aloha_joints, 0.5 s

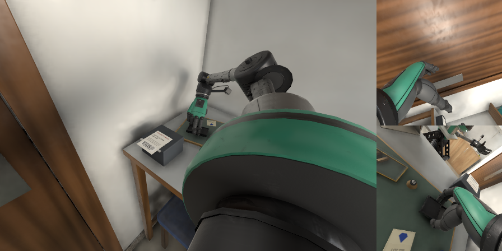R joints -42 106 5 51 -29 97 34, 303 -617 929, 1 0 -100, -22 98 0, 50, tips 15 14 125, 24 80 125, 6 79 125, -10 40 65, -21 39 58. L joints -31 13 30 137 122 -48 27, 346 220 1103, 21 -91 36, -98 -19 8, 96, tips 15 12 123, 21 -106 124, 4 -106 125, -13 -107 122, -28 -104 102. Torso joints 280. Base. Head -60 33. Camera 83 -77 1352, 37 -73 -58, -86 -50 8
[-0.544, 0.219, 0.526, 2.391, 2.127, -0.832, 0.466, 1.00, 0.015, 0.012, 0.123, 0.021, -0.106, 0.124, 0.004, -0.106, 0.125, -0.013, -0.107, 0.122, -0.028, -0.104, 0.102, -0.731, 1.855, 0.090, 0.885, -0.512, 1.691, 0.593, 0.53, 0.015, 0.014, 0.125, 0.024, 0.080, 0.125, 0.006, 0.079, 0.125, -0.010, 0.040, 0.065, -0.021, 0.039, 0.058, 0.280, 0.000, 0.000, 0.000, -1.048, 0.575]

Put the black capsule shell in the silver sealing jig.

[-0.544, 0.219, 0.526, 2.391, 2.127, -0.832, 0.465, 1.00, 0.015, 0.012, 0.123, 0.021, -0.106, 0.124, 0.004, -0.106, 0.125, -0.013, -0.107, 0.122, -0.028, -0.104, 0.102, -0.597, 1.846, 0.034, 0.910, -0.558, 1.729, 0.633, 0.36, 0.016, 0.032, 0.121, 0.023, 0.070, 0.124, 0.006, 0.068, 0.122, -0.010, 0.040, 0.059, -0.020, 0.040, 0.055, 0.280, 0.000, 0.000, 0.000, -1.045, 0.575]
